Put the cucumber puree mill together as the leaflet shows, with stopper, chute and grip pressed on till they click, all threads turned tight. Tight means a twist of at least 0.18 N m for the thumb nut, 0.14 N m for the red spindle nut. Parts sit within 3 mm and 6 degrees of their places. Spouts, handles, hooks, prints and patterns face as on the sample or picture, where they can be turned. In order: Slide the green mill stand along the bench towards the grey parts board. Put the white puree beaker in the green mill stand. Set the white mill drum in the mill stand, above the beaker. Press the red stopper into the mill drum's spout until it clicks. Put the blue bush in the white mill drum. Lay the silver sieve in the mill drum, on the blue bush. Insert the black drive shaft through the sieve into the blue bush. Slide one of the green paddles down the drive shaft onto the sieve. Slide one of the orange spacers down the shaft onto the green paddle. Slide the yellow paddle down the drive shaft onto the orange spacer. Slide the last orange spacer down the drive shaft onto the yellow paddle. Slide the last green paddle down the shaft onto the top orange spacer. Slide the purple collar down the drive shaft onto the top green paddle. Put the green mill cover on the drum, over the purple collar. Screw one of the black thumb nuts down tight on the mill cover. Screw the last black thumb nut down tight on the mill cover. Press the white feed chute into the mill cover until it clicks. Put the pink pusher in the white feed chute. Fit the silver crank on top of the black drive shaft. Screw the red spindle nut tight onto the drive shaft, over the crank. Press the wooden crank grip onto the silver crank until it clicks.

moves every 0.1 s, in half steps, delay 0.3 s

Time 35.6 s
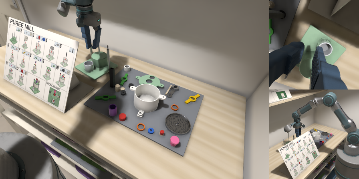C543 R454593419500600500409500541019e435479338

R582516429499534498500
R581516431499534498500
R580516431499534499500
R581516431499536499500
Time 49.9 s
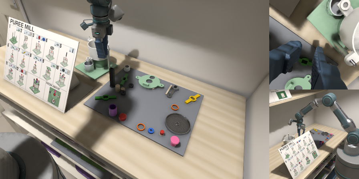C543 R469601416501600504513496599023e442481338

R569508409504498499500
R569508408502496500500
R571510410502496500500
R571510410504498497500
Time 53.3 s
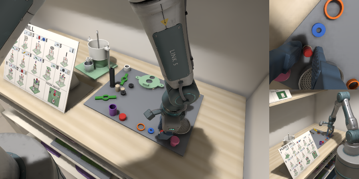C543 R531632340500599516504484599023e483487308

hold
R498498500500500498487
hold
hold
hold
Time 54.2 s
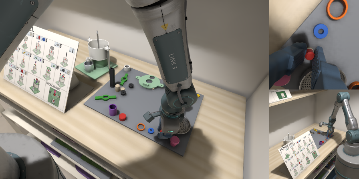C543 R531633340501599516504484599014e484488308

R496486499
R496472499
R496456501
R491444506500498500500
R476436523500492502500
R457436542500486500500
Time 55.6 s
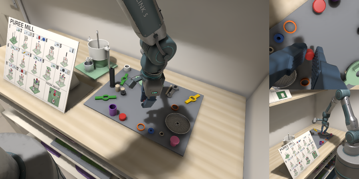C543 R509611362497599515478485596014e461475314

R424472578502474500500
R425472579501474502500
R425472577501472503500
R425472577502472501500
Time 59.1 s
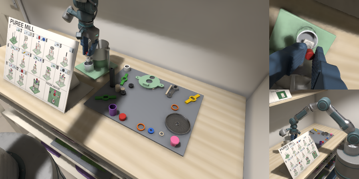C543 R440611436484598508413482545014e434493353

hold
hold
R500498497
R502500496
R502502496
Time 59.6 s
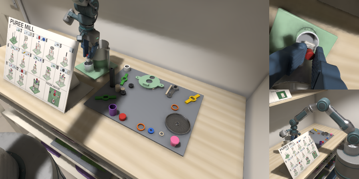C543 R440613436484598508413482545014e434493354

R500502497
R500502497
hold
hold
hold
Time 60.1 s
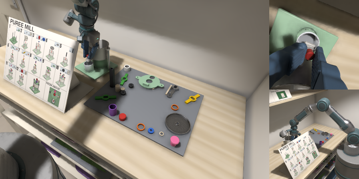C543 R440614436484598508413482545014e434494354

R500502497
R500508497
R500512497
R500516497
R500522497
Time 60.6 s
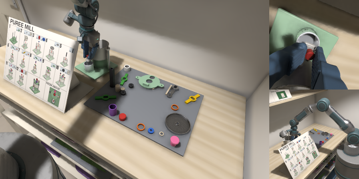C543 R440615436484598509413482545014e434494355

R500526497
hold
hold
R500530497
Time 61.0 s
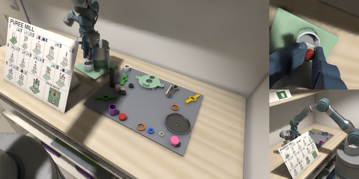C543 R440615436484598509413482545014e435495355

R500534497
R500538497
R500542497
hold
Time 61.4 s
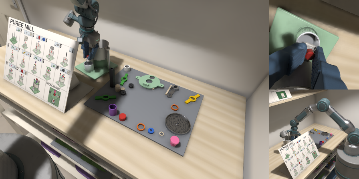C543 R440615436484598510413481545014e435495355

hold
R500536497
R500528497
R499518496
R499508496
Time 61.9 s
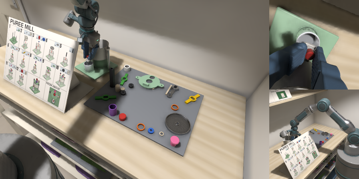C543 R440615436484598510413481545014e435495355

R499502496
R500496497498500501510
R502494496500500500507
hold
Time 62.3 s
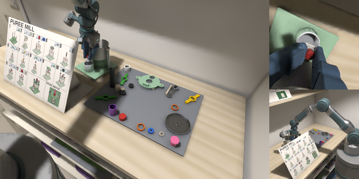C543 R440615436484598509413481546014e435495355

R499496496
hold
hold
hold
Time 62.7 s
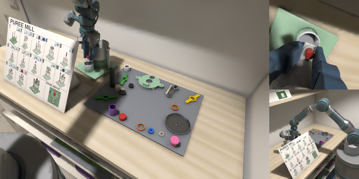C543 R440615436484598509413481546021e435494354

R500486497
R499472498
R499446496
R506426491500502500500
R519414476500508500500
R536416458500516500506
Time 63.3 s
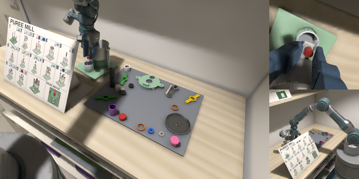C543 R440611436484598509413482546021e434491352

R554442437498524501500
R567472422498530501500
R574498416500534500500
R575508414500534500500
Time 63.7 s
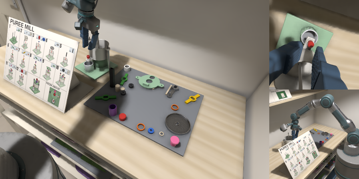C543 R445594430485598510417481553027e435481341

R573514413500534500500
R574516413500534500500
R575516412498534499500
R575516413498534499500
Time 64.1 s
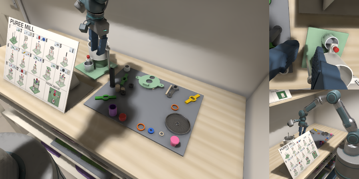C543 R460594413487598514433481571027e440475329

R573514415498534499500
R575514413498534499500
R576514414499536498500
R575516415499536498500
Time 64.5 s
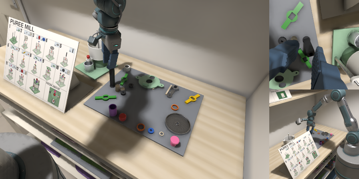C543 R477598394490598517453480586027e445472320

R573516415498534498500
R575514413500534498500
R575514412500534498500
R575516413498534498500
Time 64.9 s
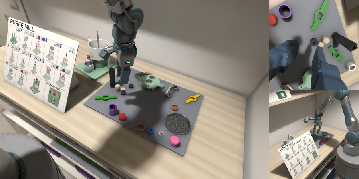C543 R493601376495598519477480595027e451470313

R572524416498532498500
R570534422498532498500
R559552433498528498500
R546566449499520498500
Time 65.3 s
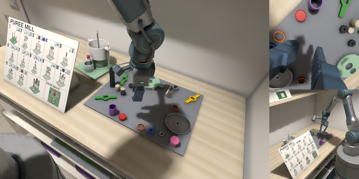C543 R509605358500598520502480598027e458471306

R527576468499512498500
R514578482499508498500
R503562492
R498540496
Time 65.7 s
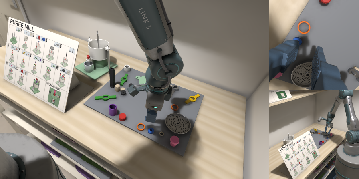C543 R521617345503598520519480596027e470477306

R497516499
hold
hold
hold
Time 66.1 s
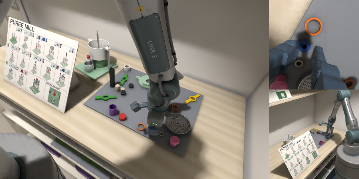C543 R522629343504598519522480596027e477483309

hold
hold
R494498502
hold
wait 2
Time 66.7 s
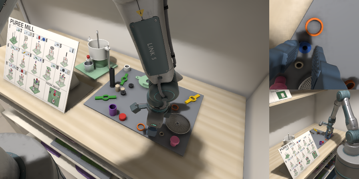C543 R522629344504598519521480596027e477483309

R497506497
R497514497498500501500
R497520497
R497518497
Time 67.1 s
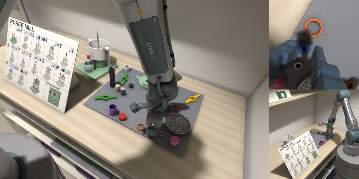C543 R521630344504598519521480596027e477483309

R497514497
R497510499
hold
R498504501502500499497
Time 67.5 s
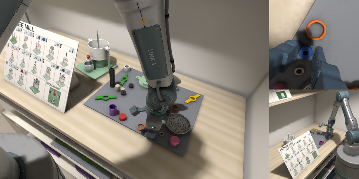C543 R521634343504598518521481596027e480486311

R498504501502500499500
R498504501502500499491
hold
hold
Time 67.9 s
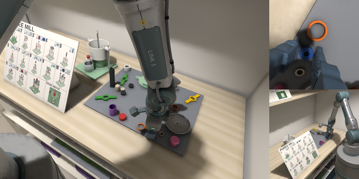C543 R521634343504598518522481596024e480486311

hold
hold
hold
R496490502
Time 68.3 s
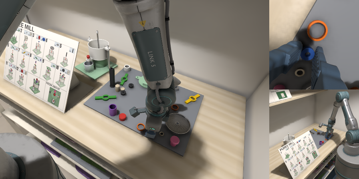C543 R521634343504598519521481596022e480486311

R496478500
R497458499
R496442500
R492420506500498500500
R487406516500494500500
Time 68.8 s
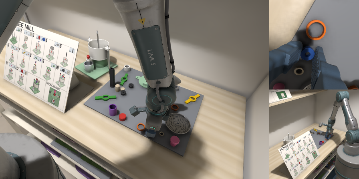C543 R521632343504598519521481596022e477483309

R476402531498490501500
R467410547498486501500
R458426565500482500500
R449442576503476501500
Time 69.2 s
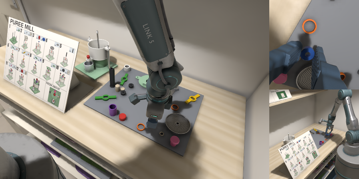C543 R520615346504598519519481596022e465474305

R443460583502474501500
R441472588500474502500
R438478591500472502500
R438478591502472500500
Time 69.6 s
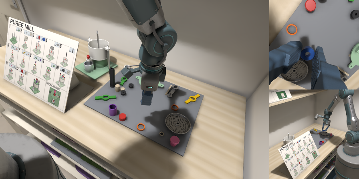C543 R511600360501598519504481598022e454470307

R439478589502472500500
R441480590502474502500
R440480591502474502500
R440480590502472502500
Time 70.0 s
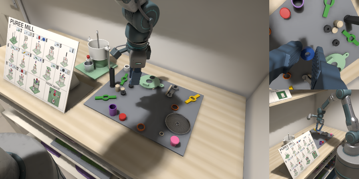C543 R498596379498598518485482597022e450470314

R439480589502472500500
R440480589502474500500
R441480589502474500500
R441480587501472502500
